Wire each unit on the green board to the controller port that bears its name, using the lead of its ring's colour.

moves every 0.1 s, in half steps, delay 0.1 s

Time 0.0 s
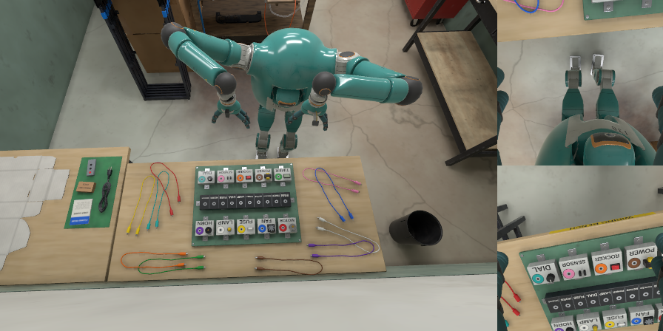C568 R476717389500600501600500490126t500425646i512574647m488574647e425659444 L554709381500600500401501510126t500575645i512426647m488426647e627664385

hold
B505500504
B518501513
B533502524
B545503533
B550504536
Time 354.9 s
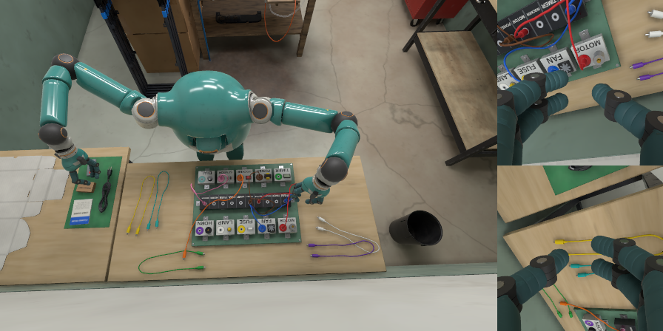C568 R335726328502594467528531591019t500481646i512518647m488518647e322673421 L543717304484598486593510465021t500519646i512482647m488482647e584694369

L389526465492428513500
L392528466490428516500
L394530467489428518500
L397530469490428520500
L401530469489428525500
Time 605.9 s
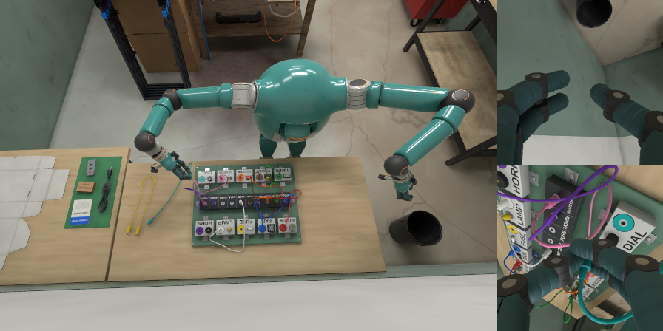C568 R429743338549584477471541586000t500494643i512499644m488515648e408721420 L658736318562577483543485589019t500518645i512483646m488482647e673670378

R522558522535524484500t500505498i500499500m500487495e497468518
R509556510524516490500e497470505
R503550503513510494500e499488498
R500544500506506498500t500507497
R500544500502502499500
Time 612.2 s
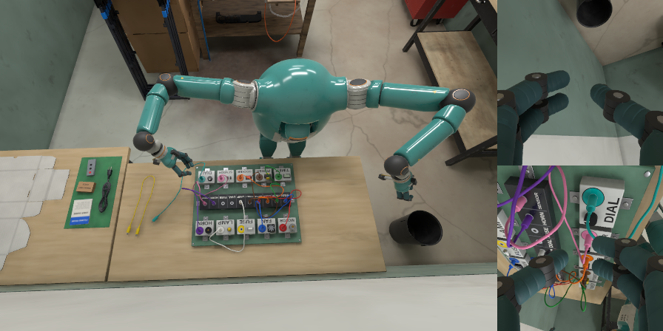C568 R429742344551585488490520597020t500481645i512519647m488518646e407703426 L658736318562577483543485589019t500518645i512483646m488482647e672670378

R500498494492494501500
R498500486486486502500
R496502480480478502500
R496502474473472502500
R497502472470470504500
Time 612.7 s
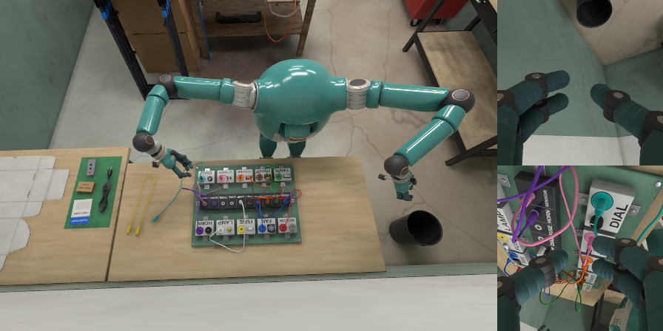C568 R429742342552584485480529593020t500481645i512519647m488518646e407704424 L658736318562577483543485589019t500518645i512483646m488482647e673670378

R497502472472472503500
R496502476476476504500
R497502484482482504500
R497500492490492501500
R499500498
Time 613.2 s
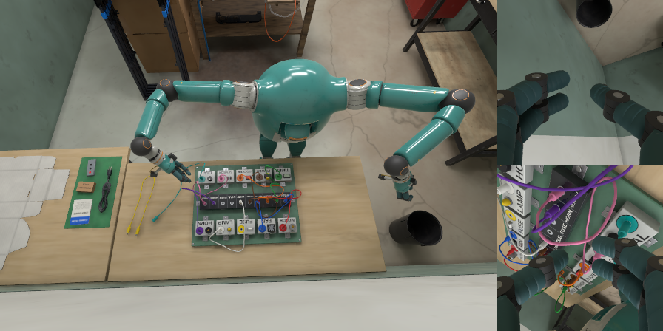C568 R428742335554581478458549576020t500481645i512519647m488518646e407707421 L658736318562577483543485589019t500518645i512483646m488482647e673670378

R500500500500500500500
hold
hold
Re500514500
Re498534494
Re501540491
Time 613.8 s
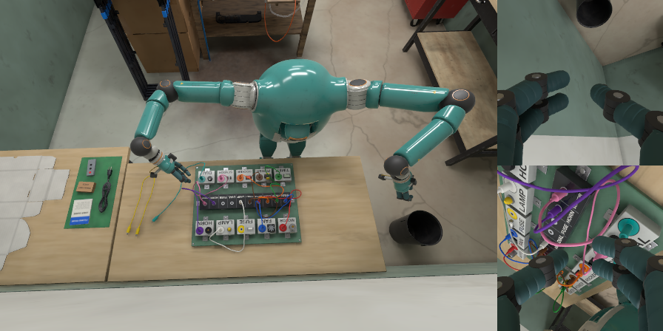C568 R428742334554581477457550575020t500481645i512519647m488518646e407708421 L658736318562577483543485589019t500518645i512483646m488482647e673670378

R502502499e503544489
Re504546486
Re504544482
Re506546481
R493498492497498503500
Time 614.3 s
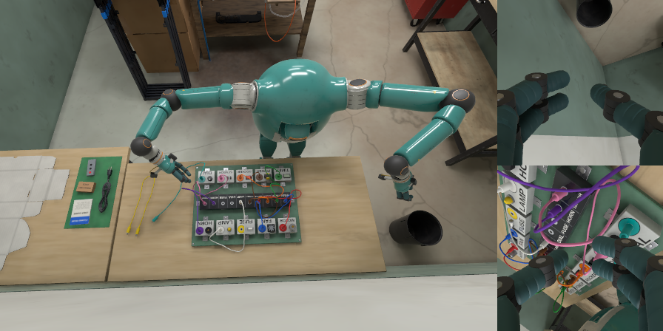C568 R428742335554581477457550575020t500481645i512519647m488518646e407720418 L658736318562577483543485589019t500518645i512483646m488482647e673670378

R479498480493498511500
R463498470487496523500
R453498461479494532500
R446500452475490544500
R440500446474488555500
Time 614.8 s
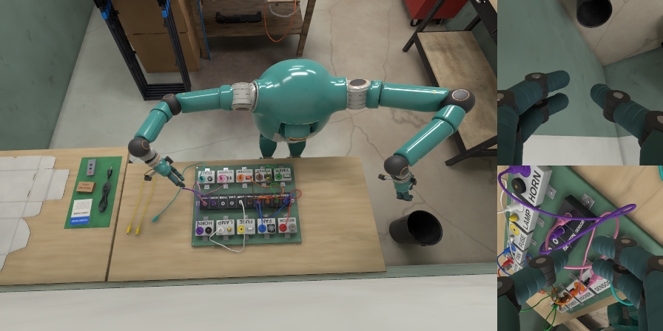C568 R422742329545585472449550570020t500481645i512519647m488518646e407721414 L658736318562577483543485589019t500518645i512483646m488482647e673670378

R440502446474486561500
R441506448475486565500
R441520450478486568500
R446536452483488571500
R454550456490488571500
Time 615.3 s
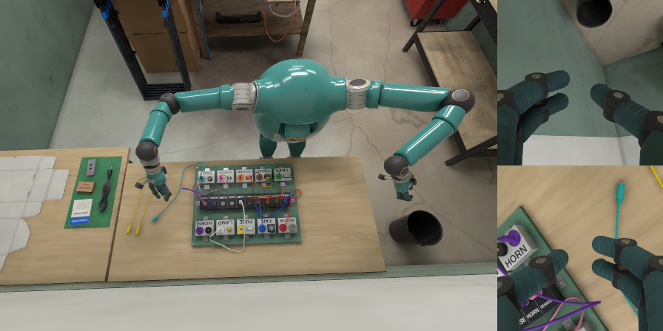C568 R403744313496587452417524550020t500481645i512519647m488518646e407717412 L658736318562577483543485589019t500518645i512483646m488482647e673670378

R460562461493490570500
R466570467496492564500
R472568471499494555500
R477560476502496544500
R480556479501498535500
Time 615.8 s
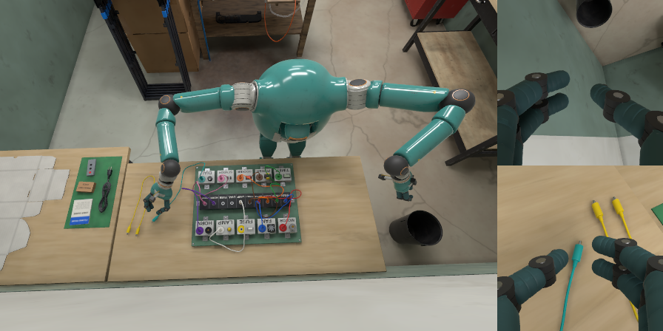C568 R391760302452568445413473542020t500481645i512519647m488518646e407717408 L658736318562577483543485589019t500518645i512483646m488482647e673670378

R484548484501498523500
R487544487501498510500
R493530492
R497512497
R500502500
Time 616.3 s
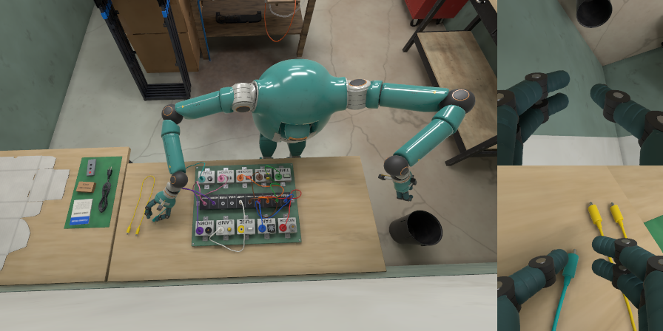C568 R386772298441559445419456540020t500481645i512519647m488518646e409725403 L658736318562577483543485589019t500518645i512483646m488482647e673670378

hold
hold
hold
R499518503e502506499
R499536504e504518501
R501538504e506524498
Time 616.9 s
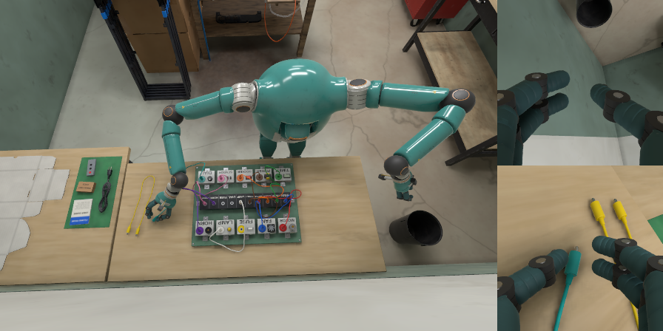C568 R386775298441559445419457540020t500481645i512519647m488518646e409726403 L658736318562577483543485589019t500518645i512483646m488482647e673670378

R501534502e506524498
R500526500e505518496
R499526503t500497501
R497526505503502501500t500501502i500495500m500495500
hold
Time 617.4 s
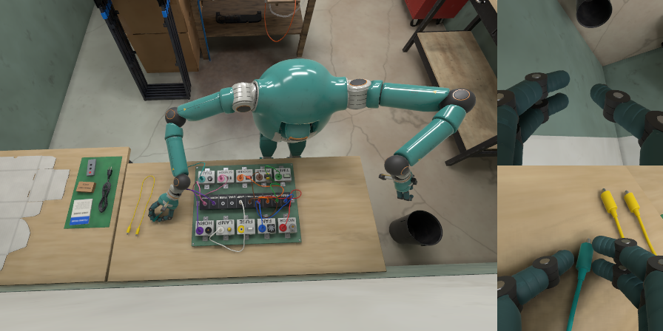C568 R387780297441557443419457540015t500486643i512519647m488518646e410730403 L658736318562577483543485589019t500518645i512483646m488482647e673670378

Rt500499503i500495500
R492520507i500495500m500501500
Rt500494503i500495500m500500499
Ri500495500
Ri500495500m500499500
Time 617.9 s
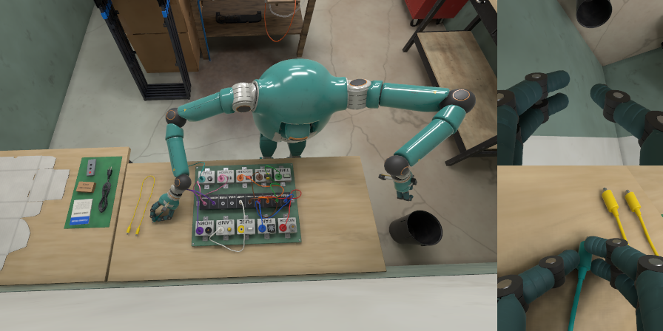C568 R387780298440557443420456541006t500491643i512512647m488517647e410731403 L658736318562577483543485589019t500518645i512483646m488482647e673670378

Ri500495500m500500501
Rt500495502i500497500m500500501
Rt500503499i500495497m500493497
Rt500511495i500489494m500486494
Rt500517492i500485492m500482492
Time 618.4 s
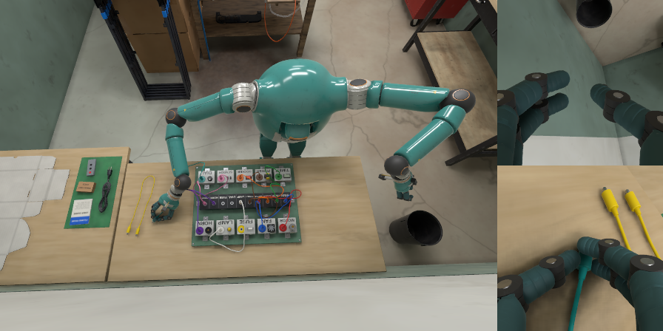C568 R387780298440557444420456541000t500493642i512505645m488516647e410731403 L658736318562577483543485589019t500518645i512483646m488482647e673670378

R494502506t500514493
R494482506m500481492
R497460503t500514493
R500446500t500509496i500495497m500485494e490458501
R500456500t500503500i500499500m500490497
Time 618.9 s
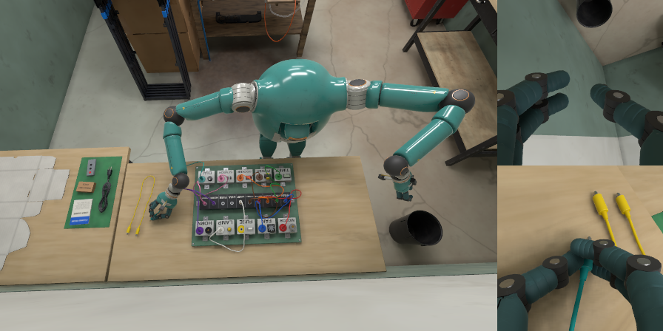C568 R386775299440558445420456541000t500495642i512500643m488516646e409728403 L657736318562576483543485589019t500518645i512483646m488482647e673670378

Rt500502500m500491497
Rt500503499i500499500
Rt500505498i500498499m500490497
R500500500
Re504518505
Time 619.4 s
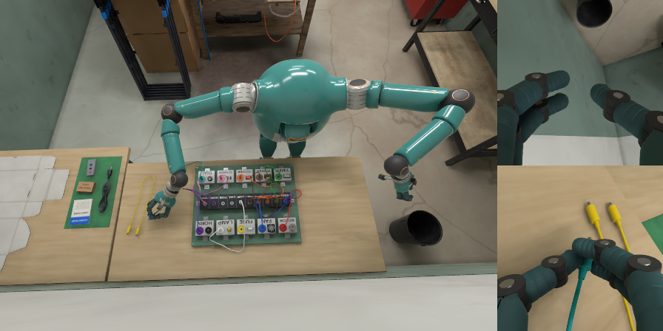C568 R386771298440558445420456540000t500493643i512501644m488516647e408724403 L658736318562577483543485589019t500518645i512483646m488482647e673670378

Re512554511
Re522582510
R500502500e528586508
Re534582501
Re541582497
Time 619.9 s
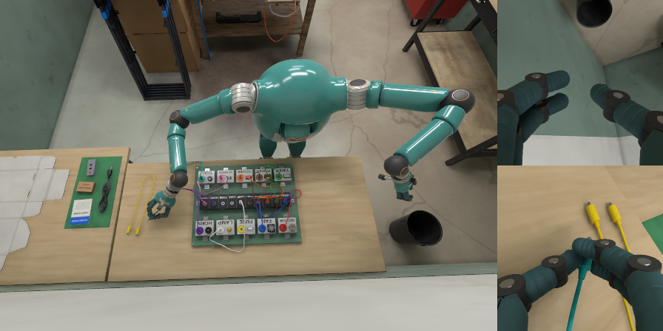C568 R386771298440558445420456540000t500493643i512501644m488516647e413738405 L658736318562577483543485589019t500518645i512483646m488482647e673670378

Re546578491
Re550576486
Re556572479
Re561566474
Rt500506498i500497499m500491497e563560469
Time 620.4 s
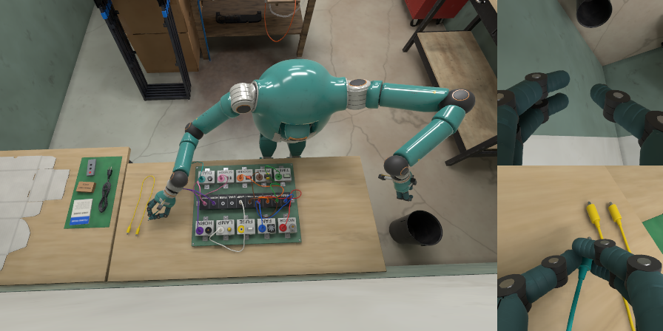C568 R386771299441558445420456540000t500493643i512501644m488516647e426760402 L658736318562576483543485589019t500518645i512483646m488482647e673670378

R502502499e564554464
Re567548459
Re570540456
Re570532452
Re572524449
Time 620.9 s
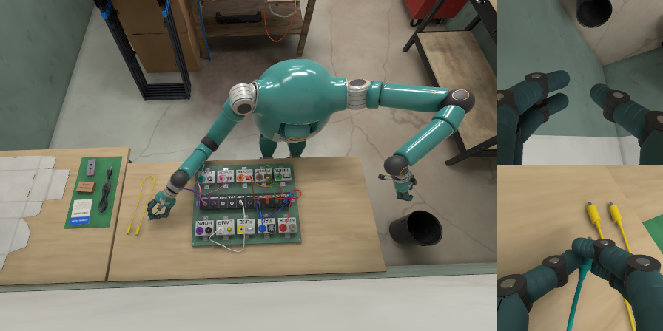C568 R386771299441558445420456540000t500493644i512501645m488516647e444774392 L658736318562576483543485589019t500518645i512483646m488482647e673670378

R502500499t500507497m500490496e572518445
R500500500
hold
hold
hold
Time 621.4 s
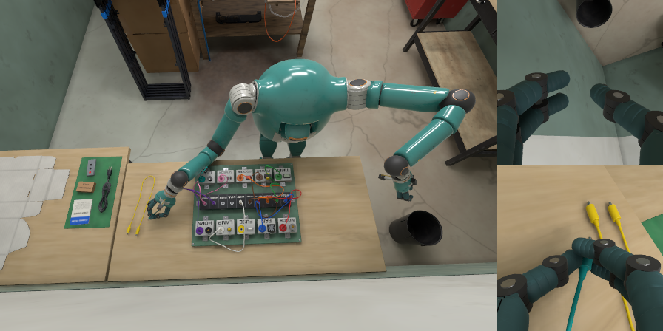C568 R386771299440558445420456540000t500493643i512501645m488516647e451777387 L658736318562577483543485589019t500518645i512483646m488482647e673670378

hold
hold
Re483494512
Re454482532
R498500501e435472545
Re430464544
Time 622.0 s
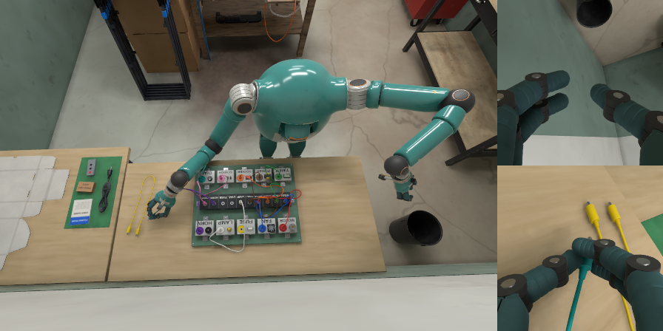C568 R386771299440558445420456541000t500493643i512501645m488516647e446775391 L658736318562577483543485589019t500518645i512483646m488482647e673670378

Re432456541
Re433448539
Re435442534
Re440438528
R498500501e445432524
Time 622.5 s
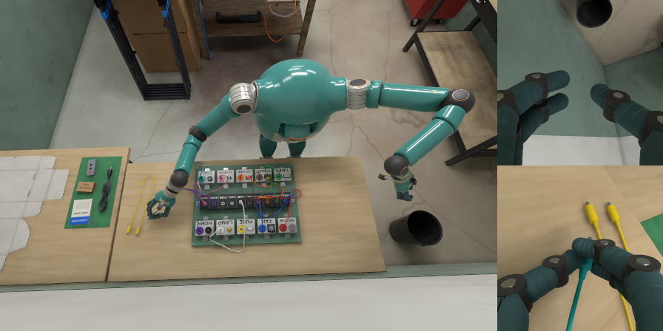C568 R386771299440558445420456541000t500493643i512501645m488516647e428762401 L658736318562577483543485589019t500518645i512483646m488482647e673670378

Re449428519
Re452424514
Re456422508
Re463416502
Re468412498
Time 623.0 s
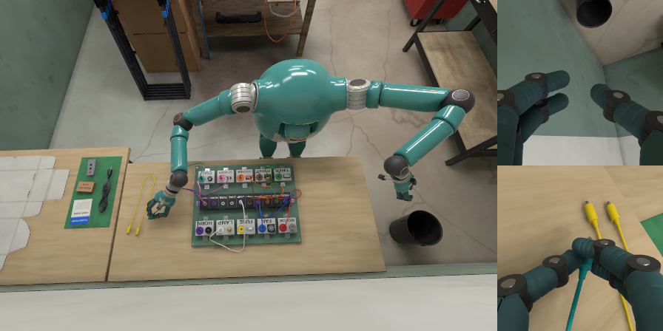C568 R386771299440558445420456541000t500493643i512501645m488516647e414742406 L658736318562577483543485589019t500518645i512483646m488482647e673670378

Rt500508496i500496498m500490497e480436496
Rt500507496
R500498500t500507497
hold
hold
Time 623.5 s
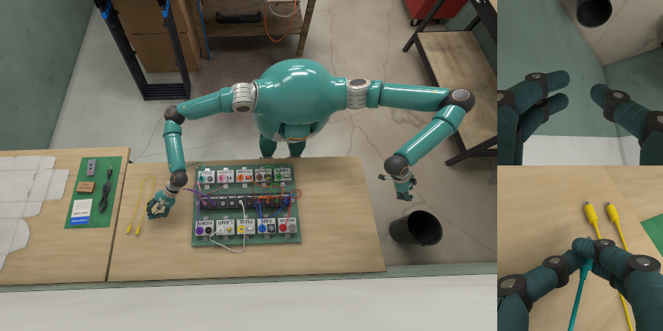C568 R386771299440558445420456541000t500494643i512501645m488516647e410729405 L658736318562577483543485589019t500518645i512483646m488482647e672670378

R508488485
R517474467499498498500
R528458451499494492500
R537444439497490484500e501478453
R547424438496484474500
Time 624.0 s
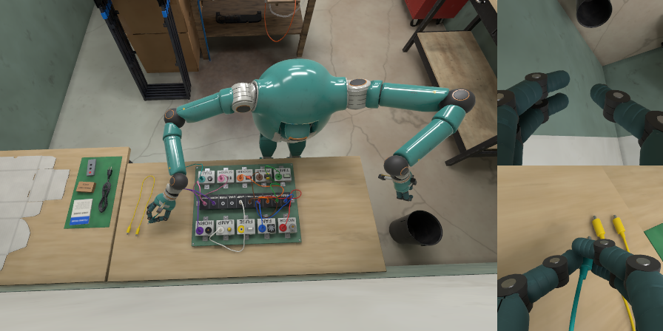C568 R388767294442559444419457540000t500494643i512501645m488516647e410729399 L658736318562577483543485589019t500518645i512483646m488482647e672670378

R556410446495478466500
R560398464495476460500t500508496m500488496
R564394483497476459500t500507497m500489497
R566392497497474459500t500509496i500495498m500488496
R569394505496474457500t500507497i500496498m500489496
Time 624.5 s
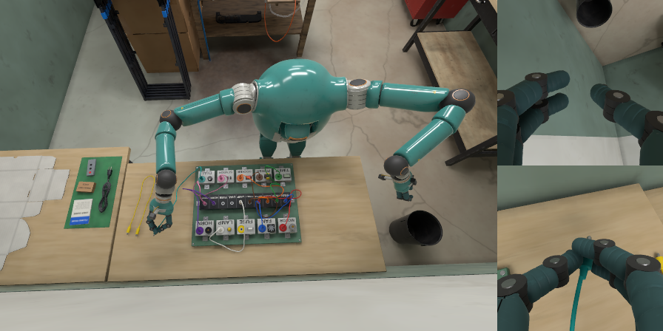C568 R406741281476570433403488523000t500494643i512501645m488516648e410719391 L658736318562576483543485589019t500518645i512483646m488482647e673670378

R571398510498476456500t500509495i500495497m500487495
R574400514501476458500t500511494i500493496m500486494
R578406521501474460500t500513493i500491496m500484494
R584410525501474460500t500510495i500493497m500485494
R587418528503476459500t500508496i500495498m500487495
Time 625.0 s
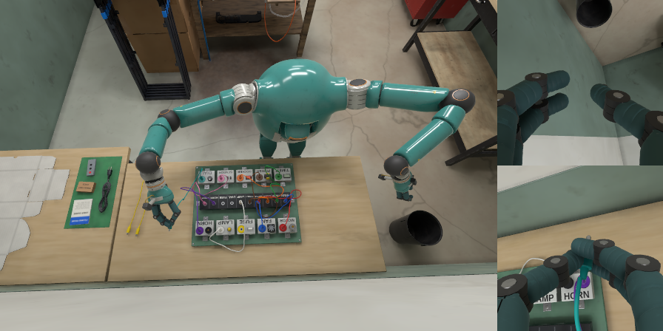C568 R427713284521571432404528499000t500495643i512501644m488516648e410713387 L658736318562577483543485589019t500518645i512483646m488482647e673670378

R591424533503476459500t500510495i500494497m500485494
R589432534504476461500t500512494i500492496m500484494
R583438534505476463500t500514492i500490494m500482492
R571450529505480469500t500516491i500489494m500480492e506498481
R556462524505484475500t500517490i500488493m500479491
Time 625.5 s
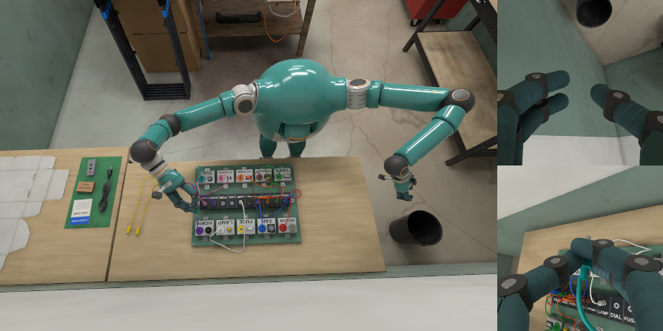C568 R452692294559558444423561481000t500495643i512500644m488516648e413711380 L658736318562577483543485589019t500518645i512483646m488482647e673670378

R544470517503488482500t500515492i500490495m500481492
R534476514502490487500t500509496i500495497m500486494
R532480513502490487500t500505498i500498499m500489496
R532478513502490487500
R532478513502492487500
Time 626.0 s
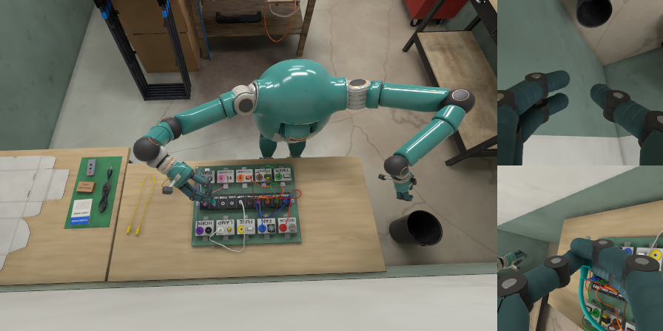C568 R464684299575548454437573474000t500495643i512500644m488516648e414711376 L658736318562577483543485589019t500518645i512483646m488482647e673670378

R529480511503492489500
R517490507502494493500
hold
hold
hold
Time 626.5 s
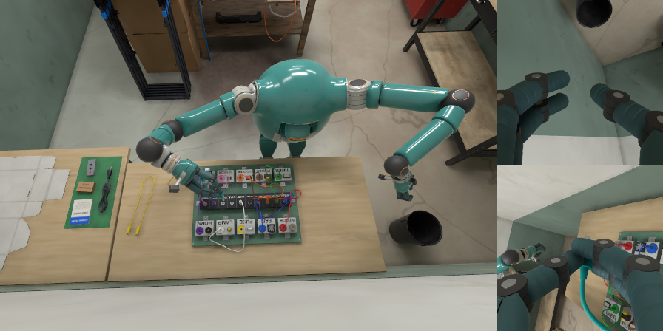C568 R470680302581542459445578472000t500494643i512501645m488516648e415712374 L658736318562577483543485589019t500518645i512483646m488482647e673670378

hold
hold
hold
R498500501
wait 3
R511492515
R525484532
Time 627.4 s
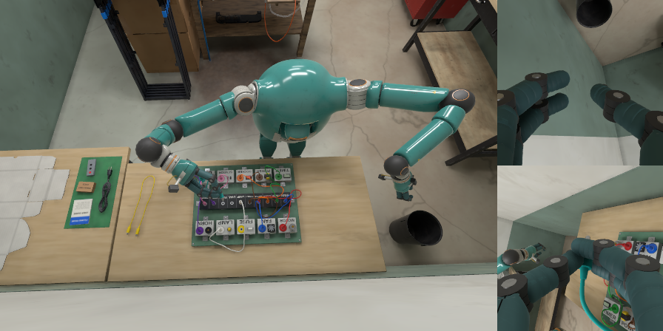C568 R470680302581542459445578472000t500494643i512501645m488516648e415712374 L658736318562577483543485589019t500518645i512483646m488482647e673670378

R540472550
R550466563502500499500
R562460579508498504500
R569462589513492508500t500507497i500496498m500487495
R567490588524486515500
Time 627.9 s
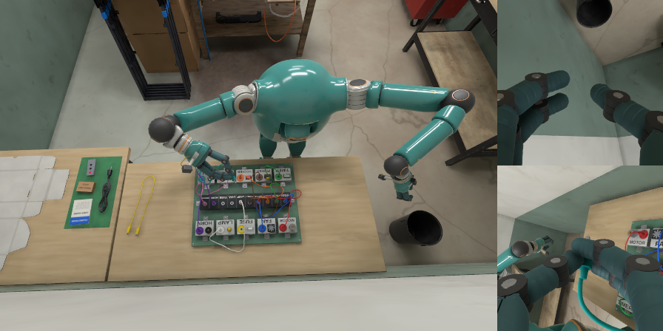C568 R480673314580543459444579473000t500494643i512501645m488516648e413707378 L658736318562577483543485589019t500518645i512483646m488482647e673670378

R558528580533482523500t500509495i500494497m500486494
R534572552538482525500t500511494i500492496m500484493
R509606522538482527500t500513493i500491495m500482492
R491620499539482529500t500512494i500492496m500483493
R482622485537482530500t500513494i500491496m500482493e512514465
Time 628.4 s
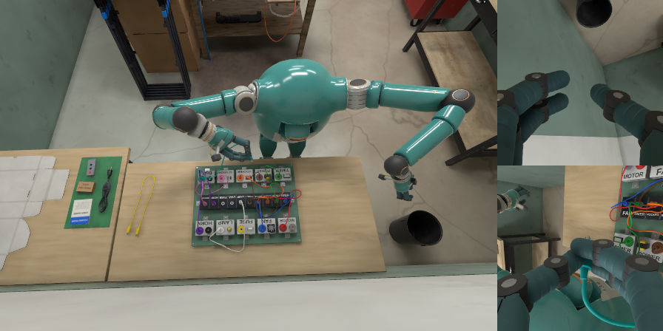C568 R493685335572569488430571487000t500495643i512500644m488516648e413696381 L658736318562577483543485589019t500518645i512483646m488482647e673670378

R479620473535482530500t500515492i500490495m500480492e520532441
R473616463536484532500t500517491i500488494m500479491e529544427
R467612452537486534500e538538422
R467608444535484535500m500478490e545516424
R465606438533484536500e548496429
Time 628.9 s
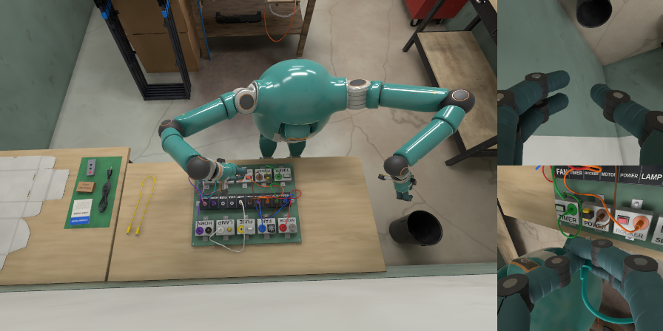C568 R486718327548584525414550497000t500496643i512499644m488516648e419704366 L658736318562577483543485589019t500518645i512483646m488482647e673670378

R464606440531486536500e551492433
R469604449528486535500e555494436
R476592459523488530500e553490445
R484578476513492519500e537488465
R490564489503498509500e516490486
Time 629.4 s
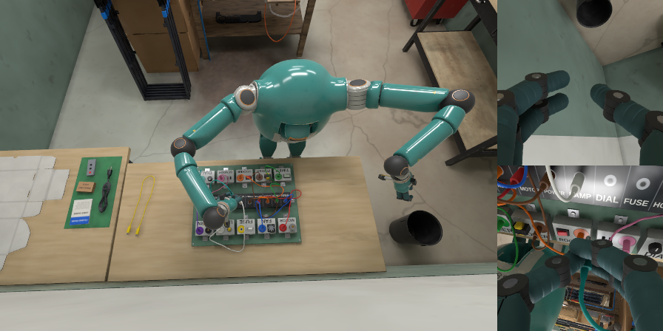C568 R476745313516582555403523495000t500496643i512499644m488516648e434702348 L658736318562577483543485589019t500518645i512483646m488482647e673670378

R495550497499500503500e505494496
R500546500t500514492i500490494m500479491e501504497
R502542499t500508496i500495497m500484494
R500536500t500505498i500498499m500487495
R500518500
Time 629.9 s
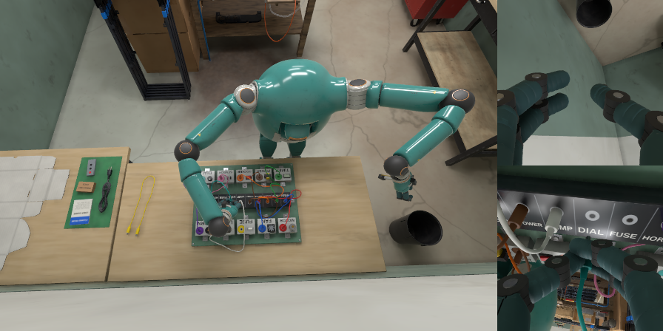C568 R475760312512582556402519494000t500495643i512499644m488516648e437703346 L658736318562577483543485589019t500518645i512483646m488482647e673670378

R500508500
Rm500488495
hold
hold
R499508498503500501500
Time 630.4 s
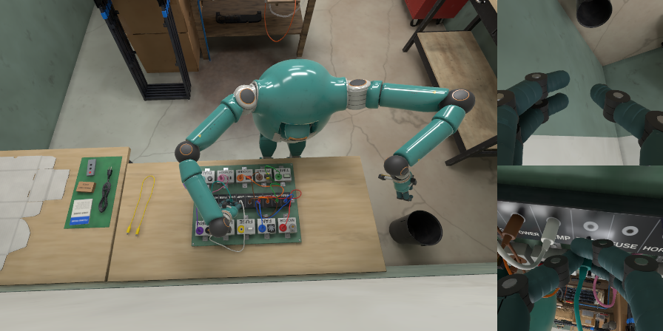C568 R475763312512582556402519494000t500494644i512500645m488516648e437704346 L658736318562577483543485589019t500518645i512483646m488482647e673670378

R499516496506500500500
R499518498
R500514500
R500510500
R500510500
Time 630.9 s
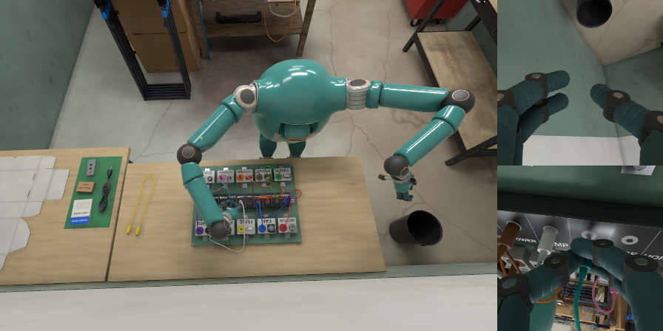C568 R475766311512580558402519494000t500494644i512500645m488516648e438706344 L658736318562577483543485589019t500518645i512483646m488482647e673670378

hold
Rt500508497i500496498m500487496
Rt500510495i500494497m500486495
Rt500512494i500492496m500484494
Rt500517490i500488493m500480491
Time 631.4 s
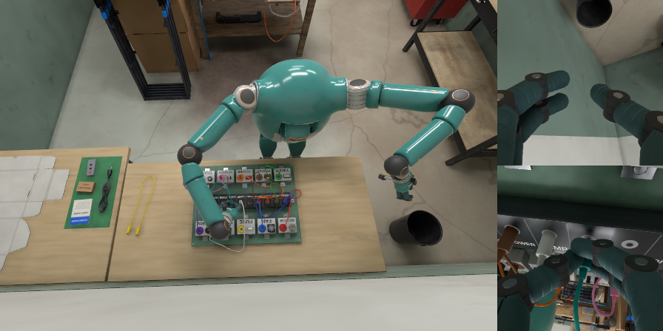C568 R475767311512580558402519494000t500494644i512500645m488516648e438707344 L658736318562577483543485589019t500518645i512483646m488482647e673670378

R499508503496500499500t500524484i500483489m500473487
R499512503493500498500t500526483i500481489m500471486
R499512503i500482489m500471486
R498514501t500524484
R500518500
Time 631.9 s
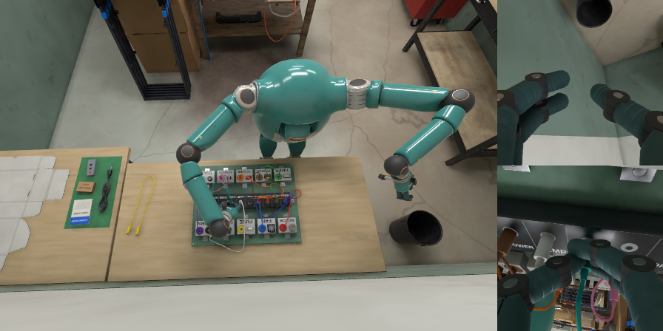C568 R475768312513582556402520494000t500496642i512497643m488516647e437707345 L658736318562577483543485589019t500518645i512483646m488482647e673670378

R501522502
hold
R498514501
hold
hold
R498508501
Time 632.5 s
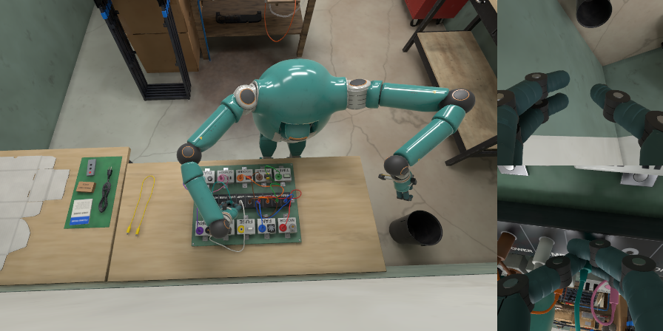C568 R475769312513582556402520494000t500497642i512497643m488515647e437707345 L658736318562577483543485589019t500518645i512483646m488482647e673670378

R498504501t500518489i500487492m500478490
R498502501t500507497i500496498m500492498
Rt500499500i500501500m500501500
Rt500498500i500502500m500502500
Rt500498499i500502499m500503499
Rt500497500i500503500m500504500
